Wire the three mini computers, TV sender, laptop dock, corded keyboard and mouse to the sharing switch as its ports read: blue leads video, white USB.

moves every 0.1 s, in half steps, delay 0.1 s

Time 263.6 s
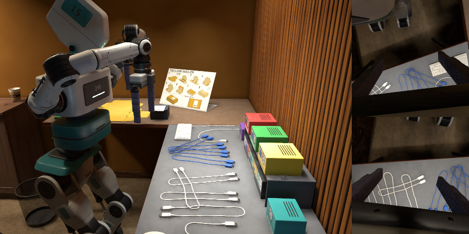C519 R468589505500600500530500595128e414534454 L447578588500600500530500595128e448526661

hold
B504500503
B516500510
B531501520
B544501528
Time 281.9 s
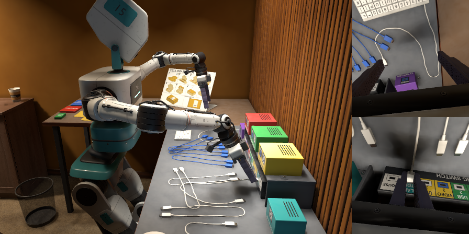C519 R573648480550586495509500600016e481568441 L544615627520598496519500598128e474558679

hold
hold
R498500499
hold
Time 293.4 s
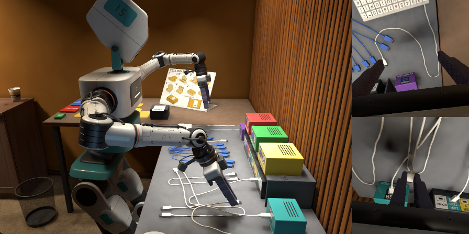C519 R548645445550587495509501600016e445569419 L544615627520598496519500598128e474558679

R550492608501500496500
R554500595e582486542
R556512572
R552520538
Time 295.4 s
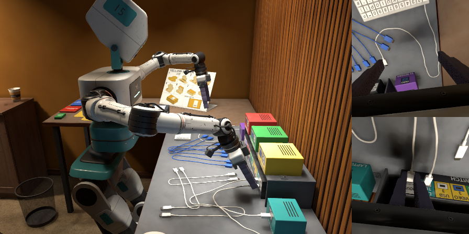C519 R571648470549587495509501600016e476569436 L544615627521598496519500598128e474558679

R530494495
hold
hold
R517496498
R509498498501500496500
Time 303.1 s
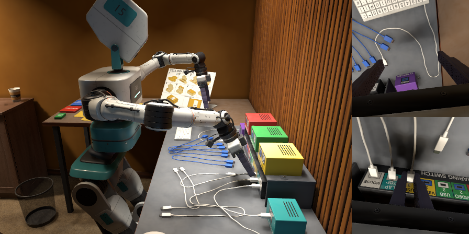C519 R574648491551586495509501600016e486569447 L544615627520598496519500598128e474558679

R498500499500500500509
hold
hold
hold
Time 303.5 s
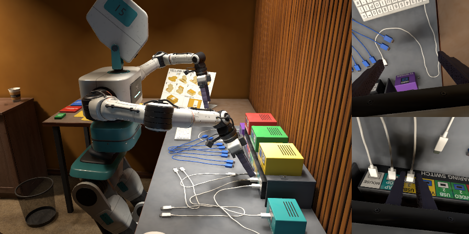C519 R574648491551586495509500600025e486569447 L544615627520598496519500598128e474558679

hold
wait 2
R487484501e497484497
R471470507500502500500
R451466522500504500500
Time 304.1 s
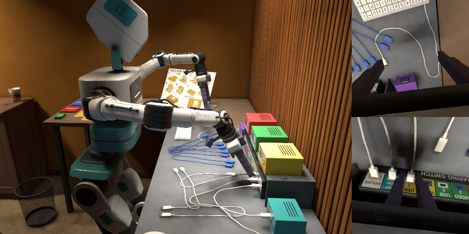C519 R573646491551586495509500600025e485568446 L544615627520598496519500598128e474558679

R438472540500504500500
R432488555499506502500
R433506559501508502500e514492518
R451522545501508502500e516502519
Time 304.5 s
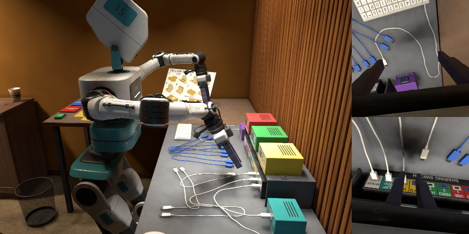C519 R560641498551586493513500599025e483564445 L544615627520598496519500598128e474558679

R475530526e513510514
R489524512e506506508
Re501500502
hold
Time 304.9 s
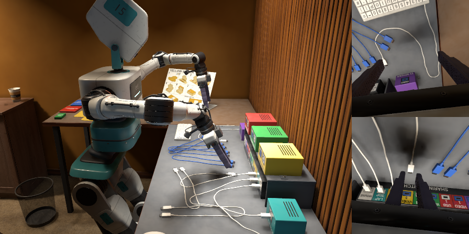C519 R553646505550586492516500599025e486565448 L544615627520598496519500598128e474558679

hold
R509516496499498502500
R518532494
R519538497500496500500
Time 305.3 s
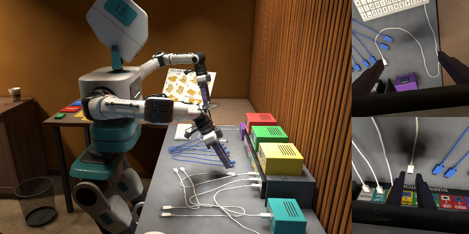C519 R554647505549587492516500599025e486565448 L544615627520598496519500598128e474558679

R515536498
R507532498
R502524501
R500514500
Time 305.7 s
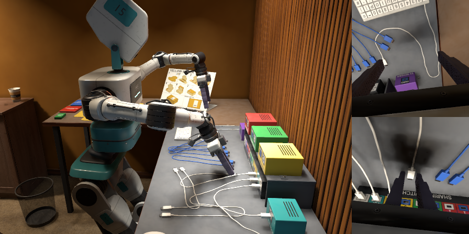C519 R557655504549587493514500599025e487570449 L544615627520598496519500598128e474558679

R500504500
hold
R500502500499500502475
hold
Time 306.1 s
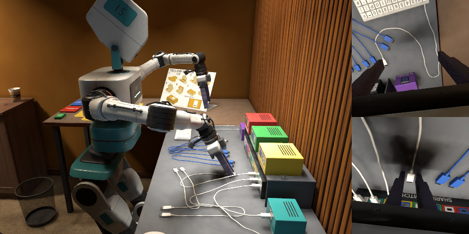C519 R557656504549587493514500599025e487571449 L544615627520598496519500598128e474558679

R500502500500500500500
hold
hold
hold
R501482498
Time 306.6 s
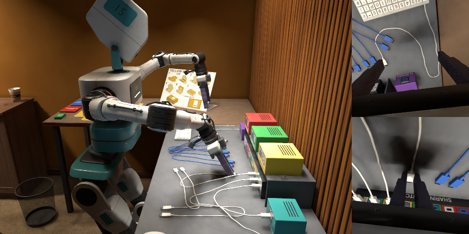C519 R557656505549587493514500599016e487571449 L544615627520598496519500598128e474558679

R501458496
R502436484e484460483
R501426465500498500500
R503424443
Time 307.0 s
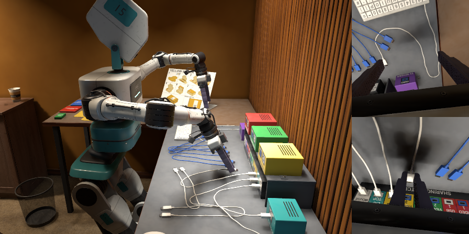C519 R557648503549587493514500599016e486566447 L544615627520598496519500598128e474558679

R503426426500498500500
R502426420501496498500
R503426418
R503426418498498499500e447478464
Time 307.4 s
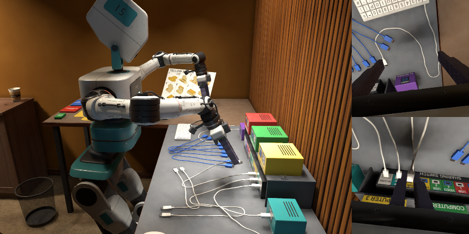C519 R558632488550586495511500599016e475560437 L544615627520598496519500598128e474558679

R505432419498498499500e454480471
R516452430e470490482
R529478445500498500500
R537500468
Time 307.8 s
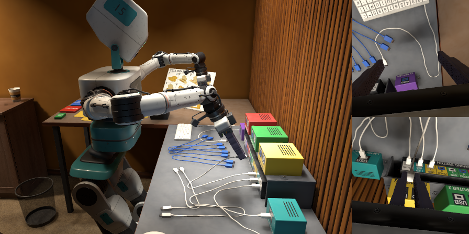C519 R559618471551586495510500600016e465557430 L544615627520598496519500598128e474558679

R538514489
R525512500
R508504500
hold
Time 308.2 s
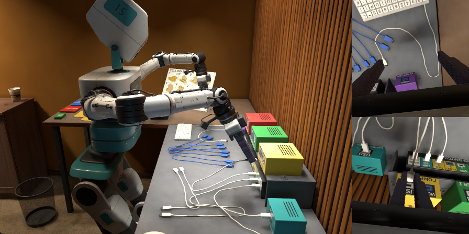C519 R567619467550586496509500600016e468558432 L544615627520598496519500598128e474558679

hold
R508500500
R515500500
R516500500
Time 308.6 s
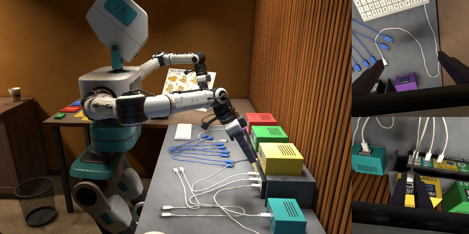C519 R567619467551586495509500600016e468558432 L544615627520598496519500598128e474558679

R515500500
R513500499
R513498499499500498500
R517496498
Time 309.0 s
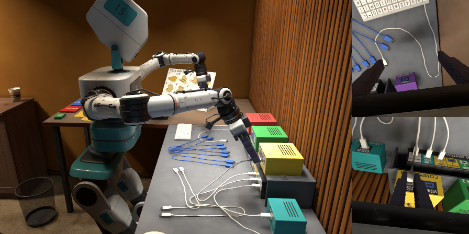C519 R570619467550586496509500600016e471558434 L544615627520598496519500598128e474558679

R523496498499500496500
R528494497500500494500
R532494496
R532494496
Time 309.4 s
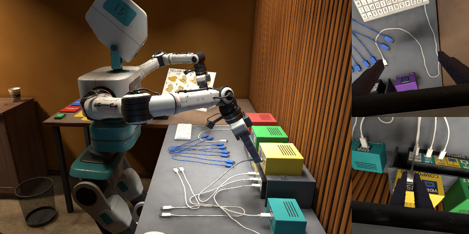C519 R571619467549587495509501600016e472558435 L543615627521598496519500598128e474558679

hold
hold
hold
R515496498
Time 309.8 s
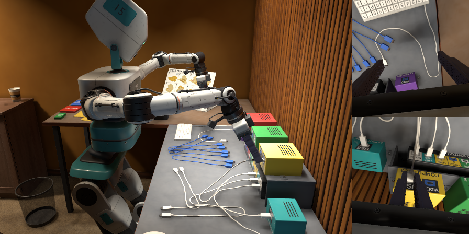C519 R572619467549587495509501600016e473558435 L544615627521598496519500598128e474558679

R508498500500500494500
R502498501501500498500
R498500501501500498510
R498500501501500498509e496494499
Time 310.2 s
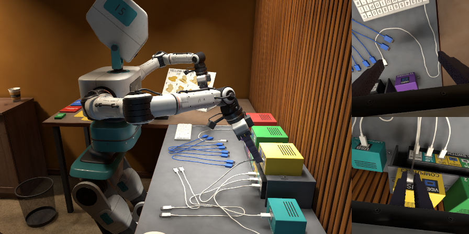C519 R572619467550587495509501600016e472559435 L544615627520598496519500598128e474558679

hold
hold
hold
hold
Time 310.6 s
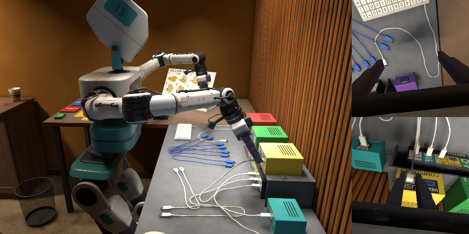C519 R572619467550586495509500600025e472558435 L544615627520598496519500598128e474558679

hold
hold
R487482503
R473468509
R467468539500504500500
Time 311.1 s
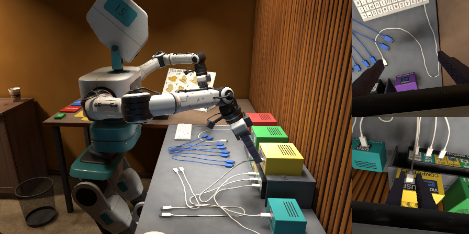C519 R571618467550586495509500600025e471557434 L544615627520598496519500598128e474558679

R467482572499508502504
R475500597499510502500e534476536
R482518607500512500500e547478549
R486530610500512500500
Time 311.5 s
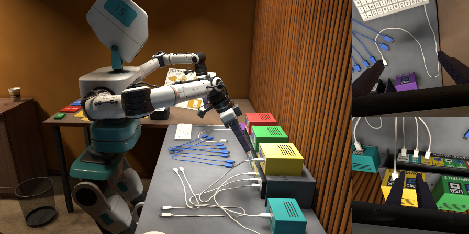C519 R564613481550586493514500599025e473553437 L544615627520598496519500598128e474558679

R486538610502510501500
R487548606502510501500
R488554602502510501500e556506579
R487562598500510500500
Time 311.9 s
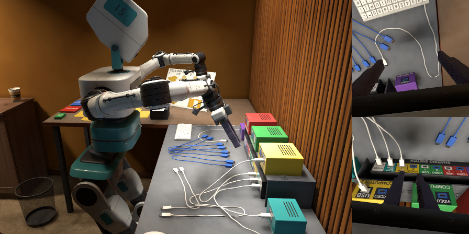C519 R561622505549586489522500597029e485553451 L544615627520598496519500598128e475558679

R488566594500510500500
R487568588502510501500
R490564580502508501500
R492556556
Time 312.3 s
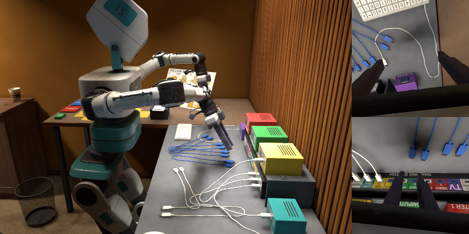C519 R558636526547587485530500595029e496558470 L544615627520598496519500598128e474558679

R496546530500502500500e512520534
R499526510
hold
hold
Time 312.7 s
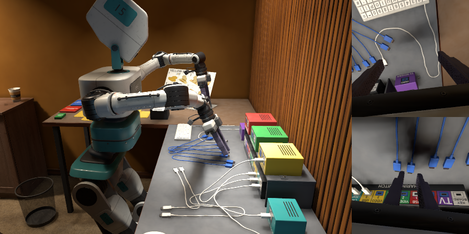C519 R557646534547587483533501594029e499563479 L544615627520598496519500598128e474558679

R507516498502498501500
R516530496
R516538494500496500500
R514536495501496498500
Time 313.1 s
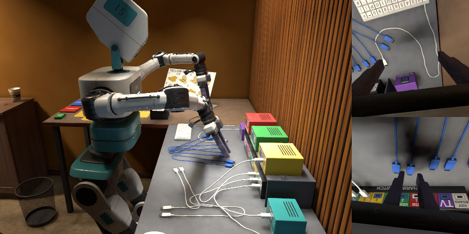C519 R558649533547587484532500595029e499565478 L544615627520598496519500598128e474558679

R505532497
R502524499
R500514500
hold
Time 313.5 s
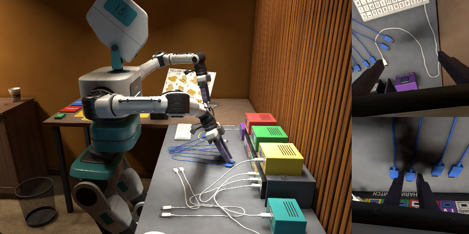C519 R560656532548587485530499595029e500570478 L544615627520598496519500598128e474558679

hold
R500500500500500500471
hold
hold
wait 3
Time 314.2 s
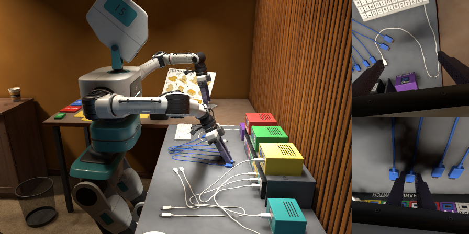C519 R560656532548587485530499595021e500570478 L544615627520598496519500598128e474558679

hold
hold
R500478500
R502456494
R503446466500494500500e486460459
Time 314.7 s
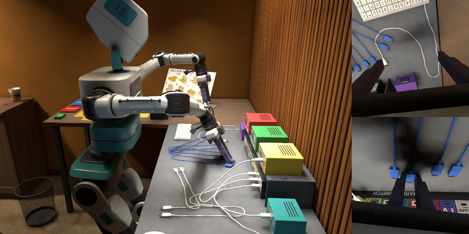C519 R560653532548587485530499595020e500569478 L544615627520598496519500598128e474558679

R501452432498486499500e472458425
R502464403499480498500e458472398
R505482392499478498500e449486394
R515498403500480500500e452498413
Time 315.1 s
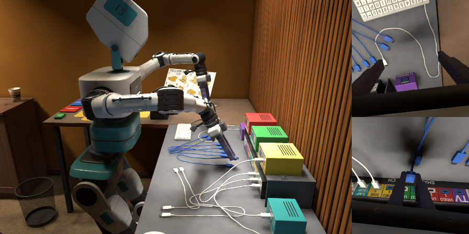C519 R561644516551586490519500598020e494562463 L544615627520598496519500598128e474558679

R526510422500484500500e467508444
R537518454498492499500
R540522481
R525516498
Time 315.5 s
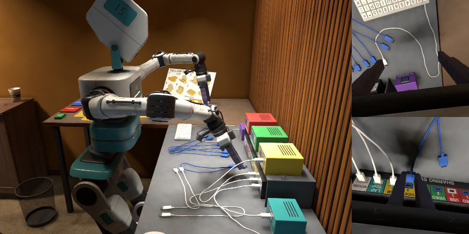C519 R567646502551586495510500600020e487563450 L544615627520598496519500598128e474558679

hold
R500498500
hold
R502500499
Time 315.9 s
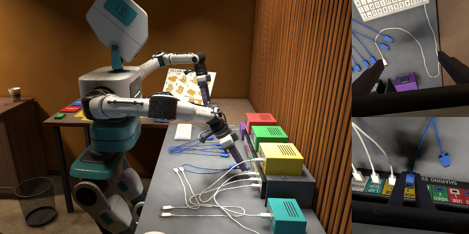C519 R569648502551586495510500600020e489564452 L544615627520598496519500598128e474558679

R509500498500498500500
R515500500
R516500500
R516500500
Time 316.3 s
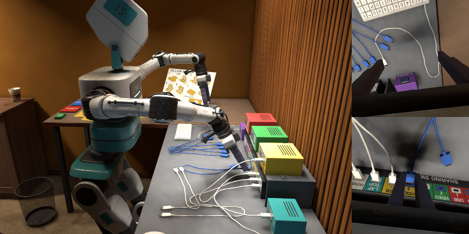C519 R571648502551586495509500600020e489565452 L544615627520598496519500598128e474558679

R515500500501498498500
R515498498
R517496496
R523496498499500496500
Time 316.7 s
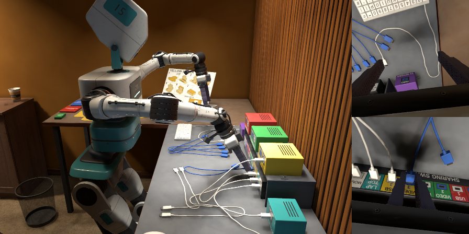C519 R574648502551586496508500600020e490565453 L544615627520598496519500598128e474558679

R528494497500502494500
R532494496
R532494496500500492500
hold
